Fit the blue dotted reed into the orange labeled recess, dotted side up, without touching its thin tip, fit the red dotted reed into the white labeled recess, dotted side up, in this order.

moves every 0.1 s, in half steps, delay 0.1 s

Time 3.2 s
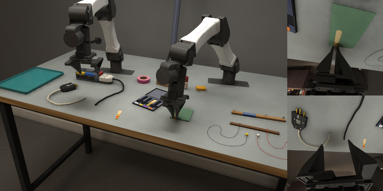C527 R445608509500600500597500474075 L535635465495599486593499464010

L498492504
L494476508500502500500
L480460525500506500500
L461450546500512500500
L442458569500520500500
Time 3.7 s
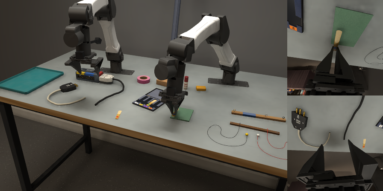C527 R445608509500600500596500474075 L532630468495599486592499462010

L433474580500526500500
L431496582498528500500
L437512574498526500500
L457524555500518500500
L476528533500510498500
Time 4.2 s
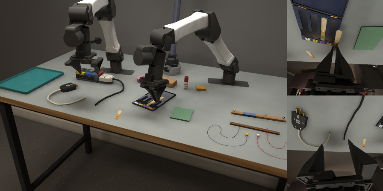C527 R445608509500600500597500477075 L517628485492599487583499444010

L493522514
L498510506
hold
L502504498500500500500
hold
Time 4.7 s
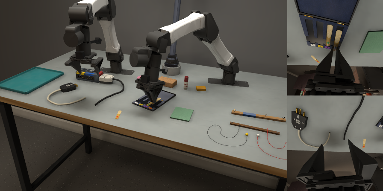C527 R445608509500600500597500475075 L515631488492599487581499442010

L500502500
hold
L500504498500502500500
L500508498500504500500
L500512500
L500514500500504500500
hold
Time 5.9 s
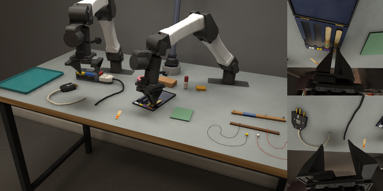C527 R445608509500600500595500470075 L515634488492599487580499440010

L498510502
L500510502
hold
L500504500
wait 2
L498500502
L498498502500500500511
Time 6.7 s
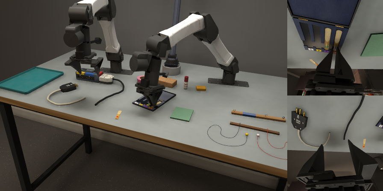C527 R445608509500600500594500467075 L515635488492599487580499439010

hold
hold
L500500500
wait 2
L500494502
R502502498500500500460 L502486500
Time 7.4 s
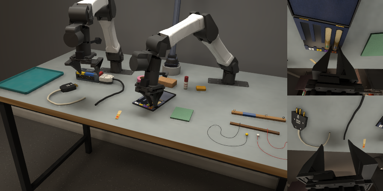C527 R445608509501600500590499456075 L515635488492599487579499439021

R511506487500500500460 L506472500
R522512471498500500460 L512458499500498500500
R543522447496500502476 L540442494502494500500
R561532426492500502500 L571432488506488500500
R572538410488500501500 L599434482508482498500
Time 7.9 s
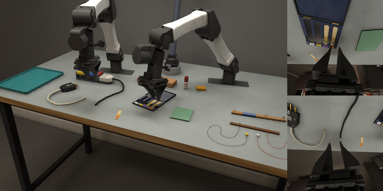C527 R451611502500600498597500476028 L520626487492599488581499442021

R576542404486500503500 L613444479508478498500
R578546403484500503500 L623454479510474497500
R576550404482500503500 L627462480510474497500
R574554408480500503500 L632468478510476497500
R565558418482500503500 L632474478510476497500
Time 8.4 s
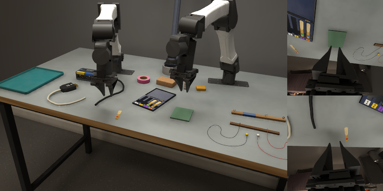C527 R469621479498599485597498476028 L547614482496600493591501459021

R546554441486500503500 L632476478510478497500
R528544464 L632478478508480496500
R513526483 L630480478506484496500
L621482479506488498500
L597486484504492500500
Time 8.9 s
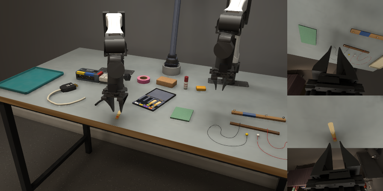C527 R477631469497597477597498477028 L578609476500600499597500474021

L571492488
L538496494
L516498499
hold
hold
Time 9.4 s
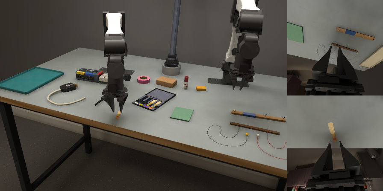C527 R477631469497597477597498477028 L590608474500600500597500477021

R498508498
R496514500
R496522500
R496528500
R496526500
R498520500
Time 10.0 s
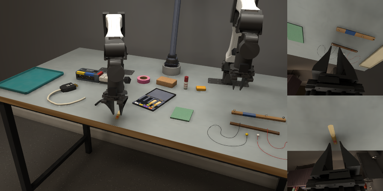C527 R477635469497597477597498477028 L590608474500600500597500477021

R498512500
hold
hold
R498506500498500500482
hold
hold
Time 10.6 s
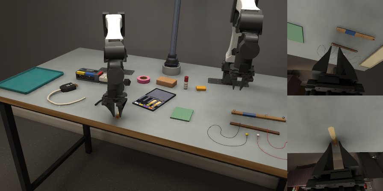C527 R476637469497597476597497477013 L590608474500600500597500477021

R500508500
hold
R498506500502500500497
R500506500502500500507
R500506500
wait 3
R504490504
R509474513500504500500
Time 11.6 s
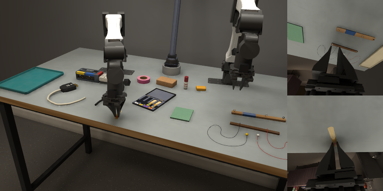C527 R476637469497597477597497477011 L590608474500600500597500477021

R526456540502516500500
R546448565502528502500
R565456588502540502500
R572474601500548502500
R572494603500550502500
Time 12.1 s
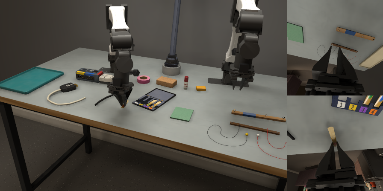C527 R484628480493597478592498462011 L590608474500600500597500477021

R566510594500548504500
R548522569500536504500
R527528544500522502500
R513520521
R506510508500504500500
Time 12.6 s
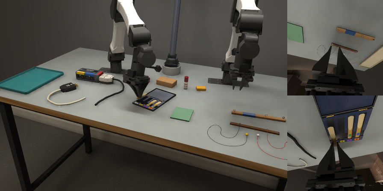C527 R498630499485597482575500434011 L590608474500600500597500477021

hold
hold
R498502498498500500500
R496506496496500500500
R496510496
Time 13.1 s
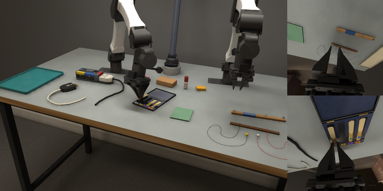C527 R498632500485597482574499433011 L590608474500600500597500477021

R496510496496500500500
hold
hold
hold
R498504498
R498506498
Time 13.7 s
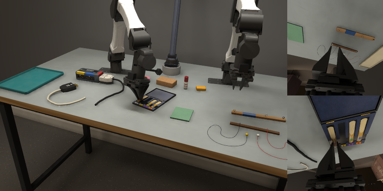C527 R498634499485597480574498433011 L590608474500600500597500477021

R500508498
R500508500
R498506500
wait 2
R498500500
R498498500500502500513
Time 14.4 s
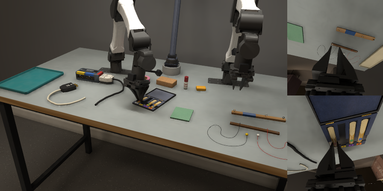C527 R498635499485597480574498433011 L590608474500600500597500477021

R498498500
hold
hold
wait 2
R500492500
R500482500
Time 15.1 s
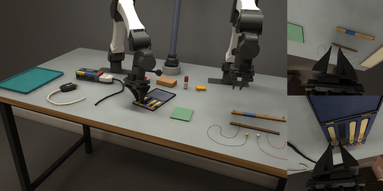C527 R498635499485597480574498433024 L590608474500600500597500477021

R498466500
R498450504
R495420514
R491398521500500500516
R491404523
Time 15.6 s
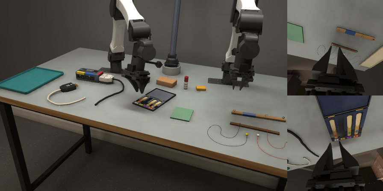C527 R497623500485597480574497433026 L590608474500600500597500477021

R493428522
R495462514
hold
R498496502
hold
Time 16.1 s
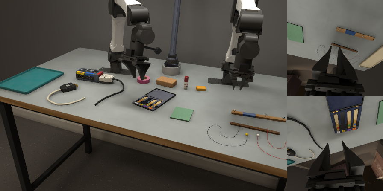C527 R496611504485597480574498433040 L590608474500600500597500477021

hold
hold
hold
hold
hold
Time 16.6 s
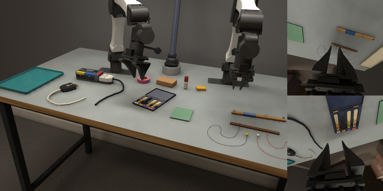C527 R496611504485597480574498433040 L590608474500600500597500477021

hold
hold
hold
hold
hold
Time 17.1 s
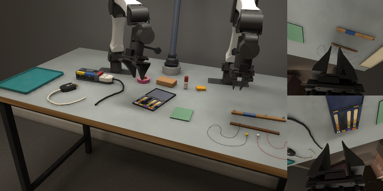C527 R496611504485597480574498433040 L590608474500600500597500477021

done
